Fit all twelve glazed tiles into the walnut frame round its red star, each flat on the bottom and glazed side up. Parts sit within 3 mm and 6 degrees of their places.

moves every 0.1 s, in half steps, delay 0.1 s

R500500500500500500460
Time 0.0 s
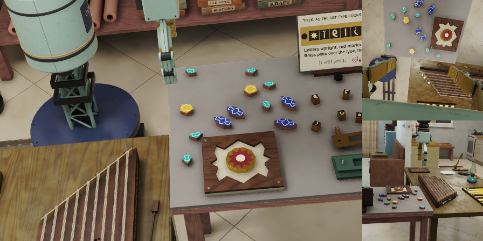C545 R466747553500600500502500400176e406609640

R502506499500502500460
R503516498500508500460
R506538495500514500500
R511562491500518500460
R514578489500520500460
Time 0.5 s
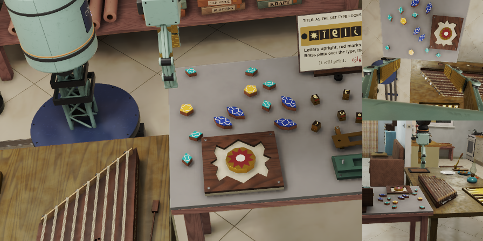C545 R466752552500600500495500400145e408610638

R516584488500522500460
R516586488499522498460
R517588486499522498460
R517596489499520498460
R517604489497520500460
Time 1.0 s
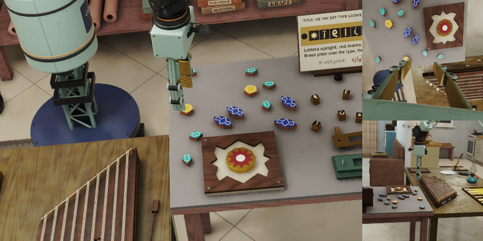C545 R471775549499600501475501403072e415622629

R514608489497522500472
R514602489498522497500
R509580493498516497500
R505552496498510497500
R503524500497506500500
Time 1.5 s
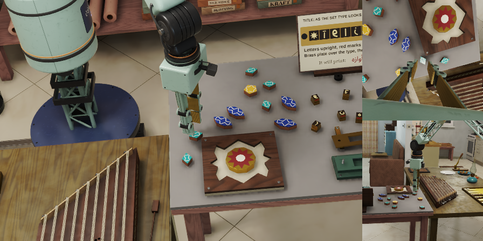C545 R474800546499600501459501409037e423637619

hold
hold
hold
R500502500
R500510500
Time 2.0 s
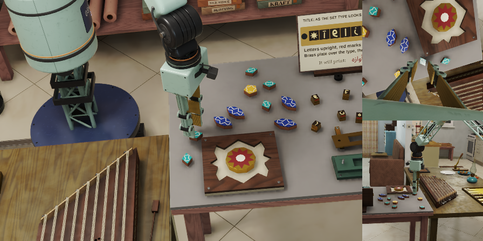C545 R474802546500600500457500410037e424638618

R499520498
R499522498500498500500
R500520500
R501514502
R500510500
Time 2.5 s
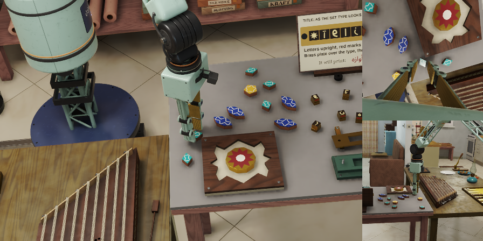C545 R474806546499600500458500409037e425641617

hold
hold
R500500500500500500481
hold
hold
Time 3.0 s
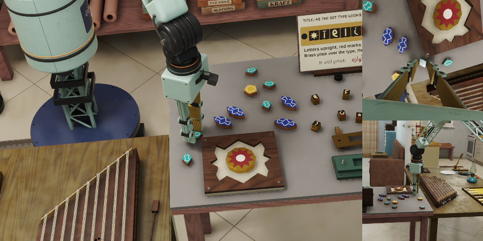C545 R474807546500600500458500409034e425641617

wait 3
R500500500500500500494
hold
hold
R500478500
R502458499
R505448493502502499500
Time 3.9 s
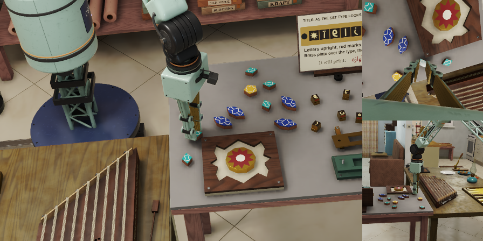C545 R474804546500600500458500409022e425641617

R511456481502506499500
R522466457501508502500
R536476433500510500500
R544494417500512500500
R544508414499514498500
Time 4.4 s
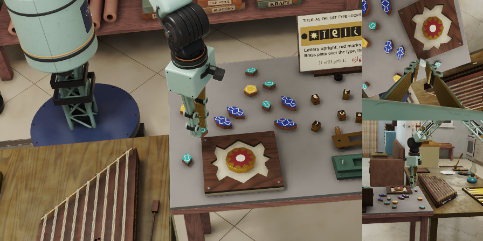C545 R480795536499600501452501412022e424641616

R543518420496512498500
R536524433496510498500
R524522456496508498500
R513516474495506497500
R504508489
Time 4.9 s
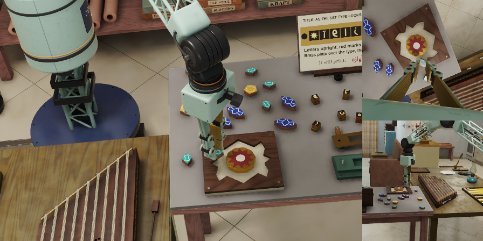C545 R488799520499600502444501417022e430661606

hold
hold
hold
R500502500
R500506500
R500510500
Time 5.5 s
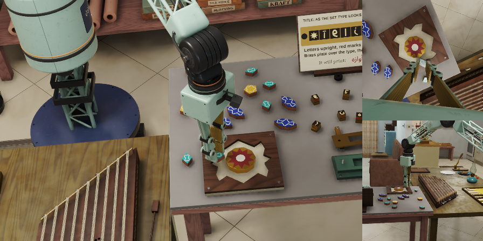C545 R489799519500600500443500418022e429661606

R500512500
R498512501
R498512501
R500512500
R502512499
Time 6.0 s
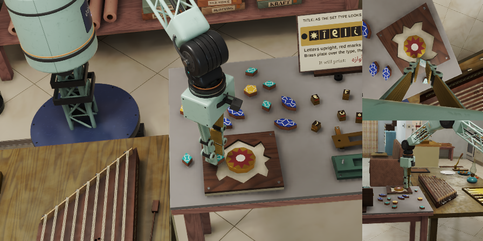C545 R488802519500600500443500418022e430662605

R500512500
R500508500
R500504500
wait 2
R500500500500500500510
R500500500501500502506
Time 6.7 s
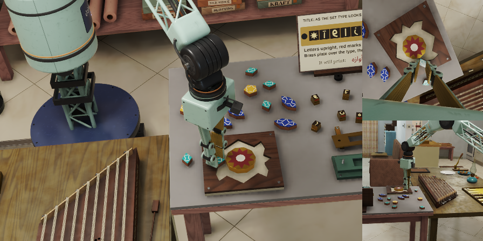C545 R489805519500600500443500418022e430664605

hold
R500502500500500500500
R500500500
hold
hold
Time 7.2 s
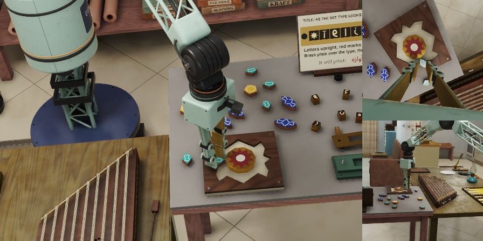C545 R489805519500600500443500418028e430664605

R500498500
R500484500
R500470503500500500511
R502464512
R503470523500502500500
R506474549
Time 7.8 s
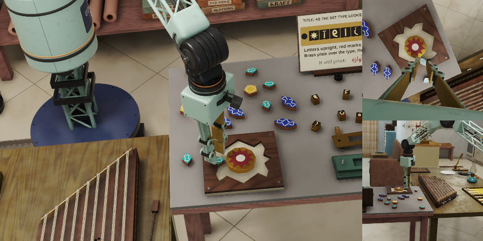C545 R489800520500600500443500418036e430661606

R509480575
R513488590500502500500
R512498592
R511510594
R511520591504502502500
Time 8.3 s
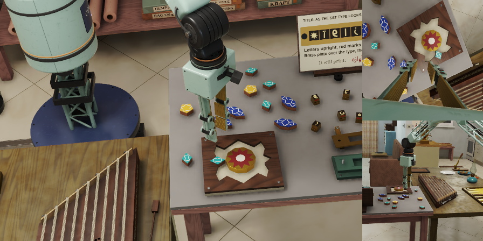C545 R491796538501600499442499419039e431646617

R509526582
R508526568503502500500
R505522545503502500500
R503516523
R501508507
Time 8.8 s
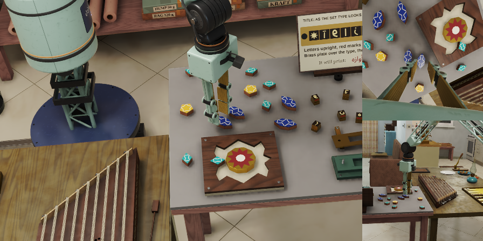C545 R493802558500600499440499420039e435640626

R500502503
hold
hold
R500508500
R500516500
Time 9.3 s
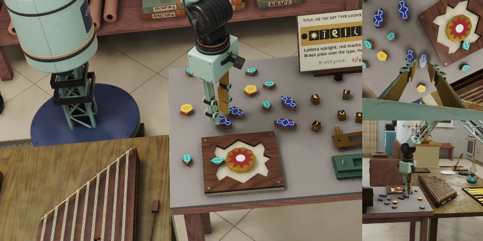C545 R493803559500600500440500420039e435640626

R502520499
R500516500
R500512500
hold
R502502499
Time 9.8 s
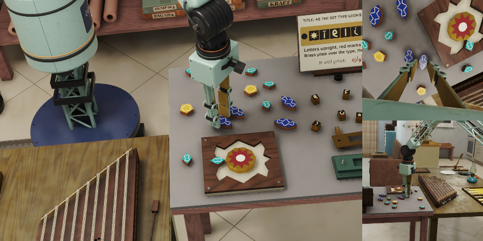C545 R493807559500600500440500420039e436643624

R500500500500500500485
hold
hold
hold
R502500499500500500493
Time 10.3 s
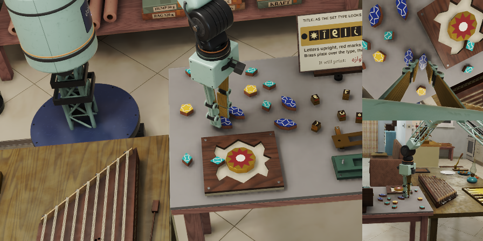C545 R493807559500600500440500420028e436643624

hold
R500500500
hold
hold
R500478500
R499456498500502500500
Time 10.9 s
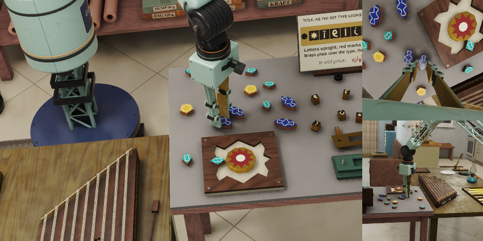C545 R493807559500600500440500420028e436643624

R498446494500506500500
R499458486500512500500
R500468464501522502500
R496474444501530502500
R496488431500534500500
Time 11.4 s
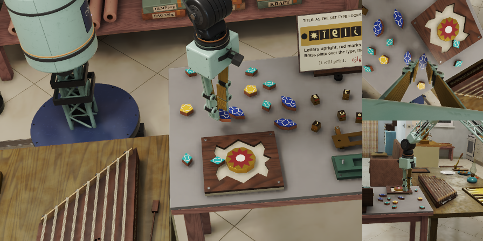C545 R493795554500600500431500428028e433638626

R495498427499534498500
R495508427499534498500
R497518428499534498500
R496522437497534500500
R495520445497532500500
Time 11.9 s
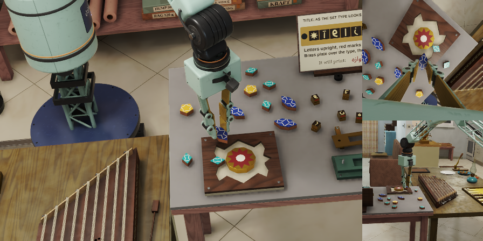C545 R492796535500600502412501453028e432649615

R497516464497524500500
R498512481497514500500
R499508493
hold
hold
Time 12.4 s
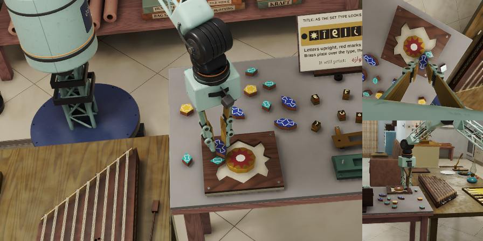C545 R491800528500600501406500467028e432656610

hold
R500502500
R500506500
R500510500
R500512500
R500512500
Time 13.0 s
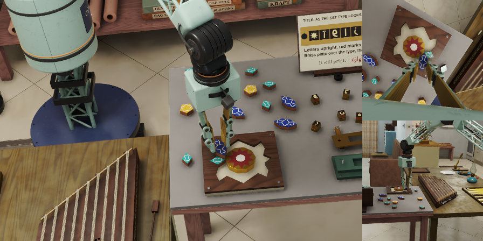C545 R491801528500600501406500467028e432657610

R500512500
R500512500
R500512500
R501510502
R501506502
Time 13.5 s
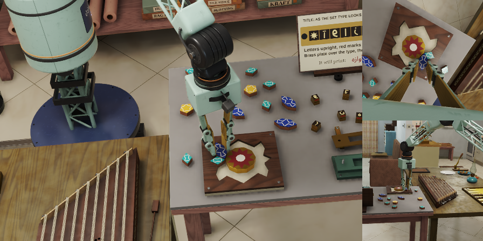C545 R491804528500600501406500467028e432658609

hold
hold
R498500501500500500510
R499500498500500500506
hold
R500502500
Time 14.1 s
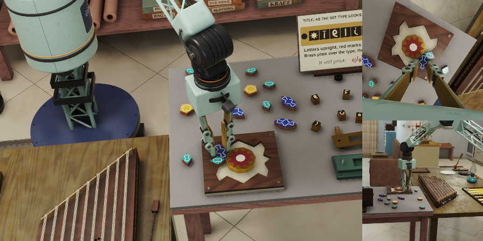C545 R492805528500600500406500467034e432659609

hold
hold
R500496500
R500484500
R498470501500502500518
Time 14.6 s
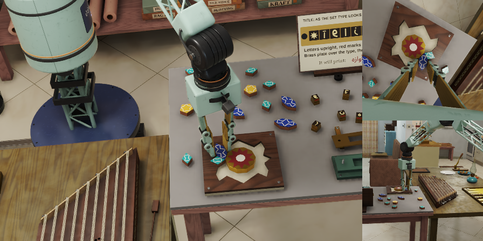C545 R491804528500600501406500467034e432659609

R495464509
R487466523500500500500
R476472547500498500500
R466480570500498500500
R459486584500498500500
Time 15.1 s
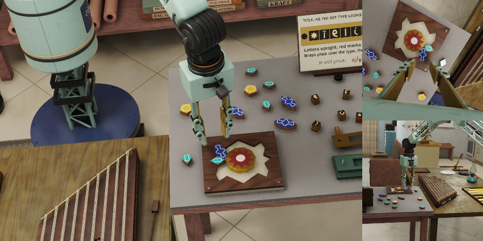C545 R488797535500600500406500467052e430649614

R457494588501498502500
R456498586
R459504586502498503500
R457510588
R458520585504498502500
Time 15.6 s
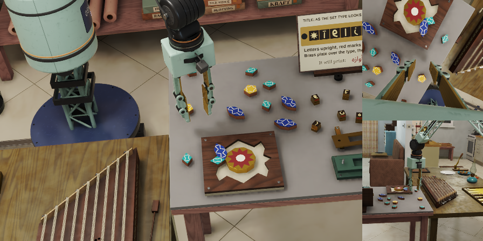C545 R476796558501600498406500465052e424631626

R460526575504498502500
R469528563
R481522543
R489516522
R496508508
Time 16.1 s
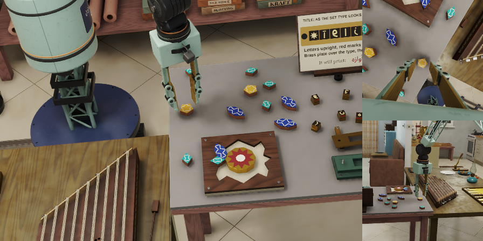C545 R468802574501600499407500464052e423624632

hold
hold
hold
R500510500
R500516500
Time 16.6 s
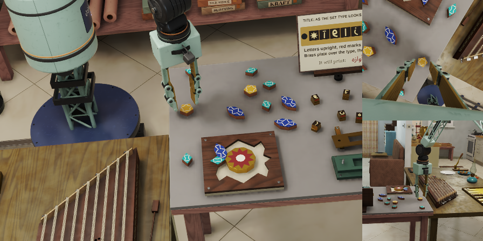C545 R468803575500600500407500464052e423625632

R500520500500498500500
R500516500
R500510500
R500506500
hold
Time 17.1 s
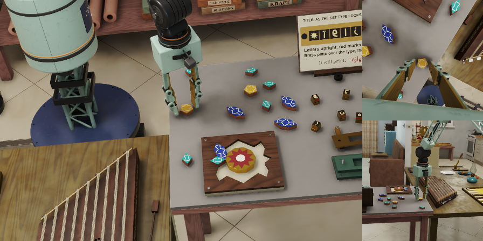C545 R468807575500600500407500463052e424627630

R500502500500500500481
R500500500
hold
hold
hold
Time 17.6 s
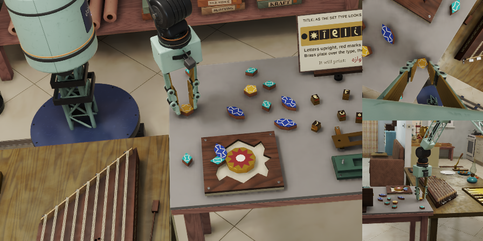C545 R468807575500600500407500463037e424628630

hold
hold
R500500500500500500494
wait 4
R500478500
R502458499500502500500
R505448493500506500500
R515458483500512500500
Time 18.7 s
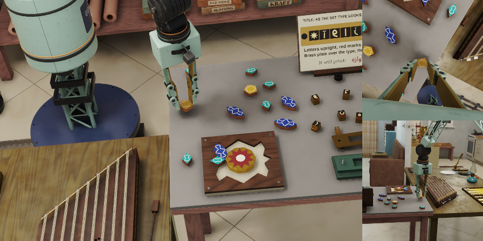C545 R468801574500600499407500464037e423625632

R536468461501520502500
R555474441501528502500
R567488426500532500500
R569496422499532498500
R570500421498532497500
